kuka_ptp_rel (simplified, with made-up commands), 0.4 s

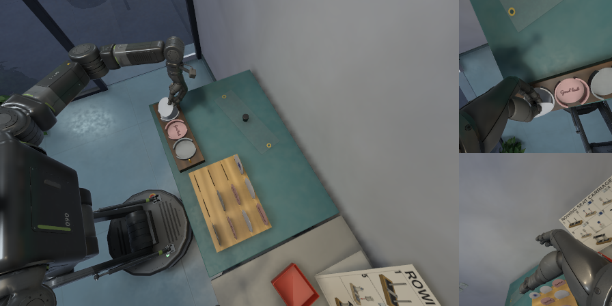R joints 22 59 28 111 -87 61 -109, 462 -370 427, 41 90 -14, 91 -41 0, 96, tips 15 -12 123, 21 106 124, 4 106 125, -13 107 122, -28 104 102. L joints 74 54 -68 75 89 -105 44, 436 349 101, -74 -32 -59, -54 -23 81, 0, tips 15 -41 124, 23 -53 125, 6 -53 125, -10 -43 56, -22 -41 51. Torso joints 272. Base. Camera 472 -249 840, 13 36 -92, 93 -37 -1

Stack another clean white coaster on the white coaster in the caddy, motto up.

L: PTP_REL {A1 -0.85, A2 -1.30, A3 -0.35, A4 -2.95, A5 0.26, A6 -0.34, A7 -1.60}
